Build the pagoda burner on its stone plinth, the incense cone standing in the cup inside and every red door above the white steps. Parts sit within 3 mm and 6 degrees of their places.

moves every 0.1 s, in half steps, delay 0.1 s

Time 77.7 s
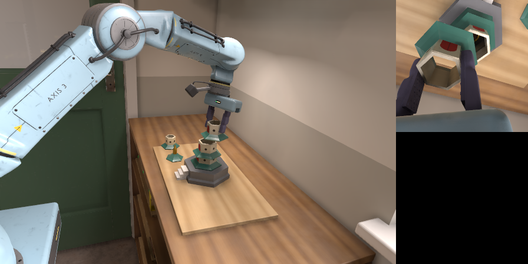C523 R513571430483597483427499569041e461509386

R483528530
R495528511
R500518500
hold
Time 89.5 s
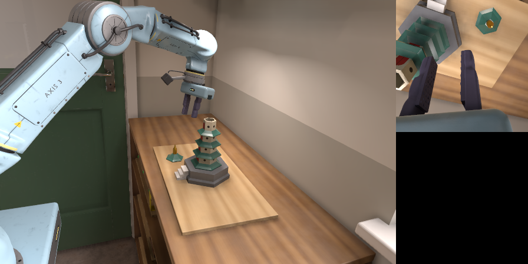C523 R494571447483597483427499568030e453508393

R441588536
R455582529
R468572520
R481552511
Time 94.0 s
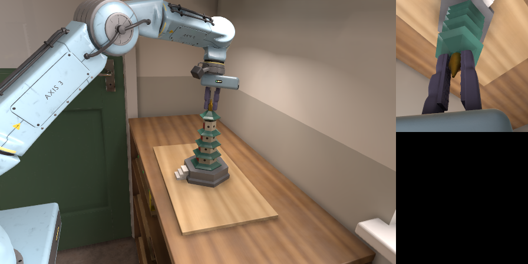C523 R513559433494597478405501530012e458507388

hold
R500504500
R500508500
R500512500
R498512499
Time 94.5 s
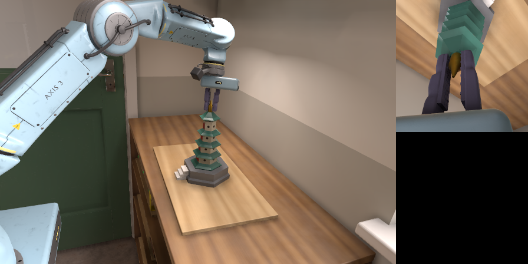C523 R513560433494597478405501530012e458507387

R498510499
R500508500501500498500
R502508501
R500506500
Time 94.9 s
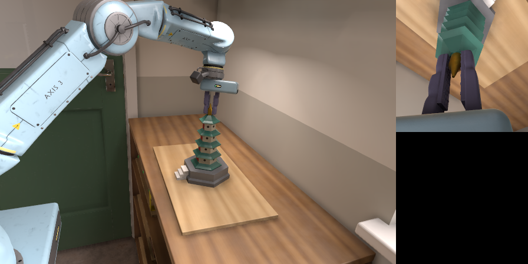C523 R513562433495597478405501530012e457506387

R500504500
hold
hold
R500502500500500500516
hold
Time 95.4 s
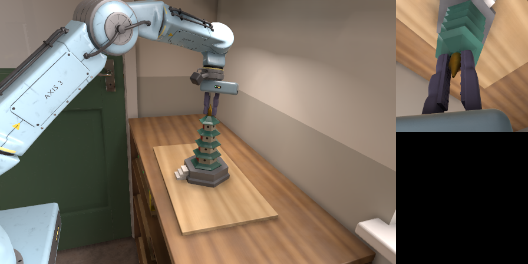C523 R513563433495597478405501530012e458506387

R500502500
hold
R499496502
R497486501
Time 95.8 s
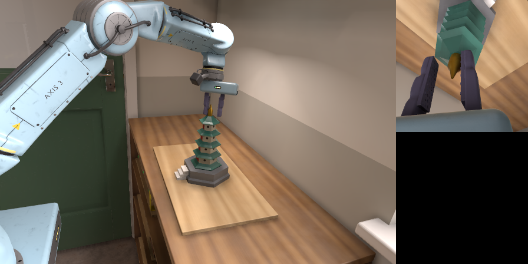C523 R513563433495597478405501530029e458506387

R495472502
R490456502
R486450493500500500540
R477458473500500500540
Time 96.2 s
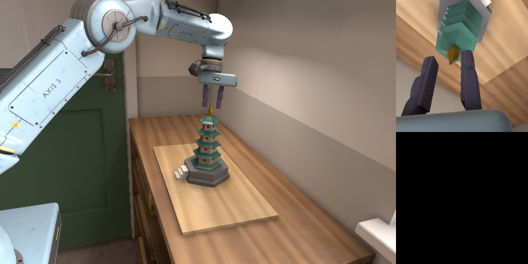C523 R511556433495597478405501530029e456505387

R468466451500500500540
R458472435
R454476429
R457480433
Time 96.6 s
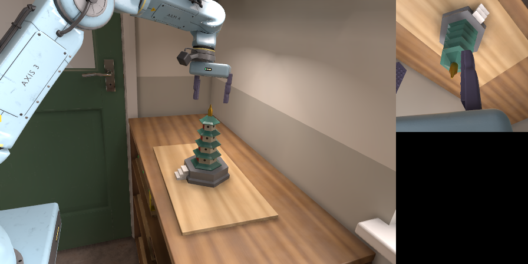C523 R503549422495598478405502530072e449495379

R466484446
R476488462
R487494480
hold
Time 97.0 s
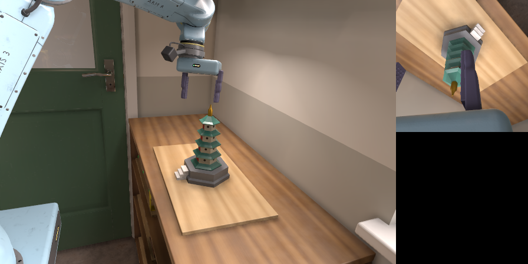C523 R497546412495598478405502530072e440486369

hold
R500500500
hold
hold
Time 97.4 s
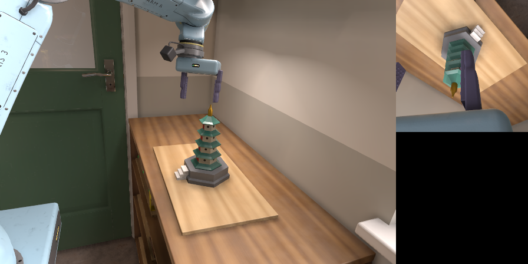C523 R496546411495597478405502530072e440486368

hold
hold
hold
hold
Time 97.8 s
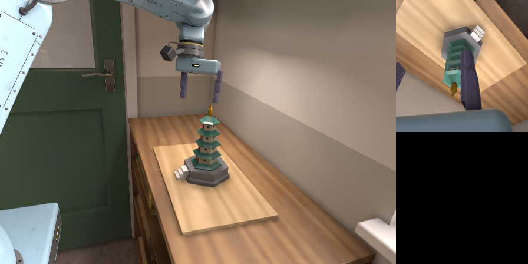C523 R496546411495597478405502530072e440486368

done
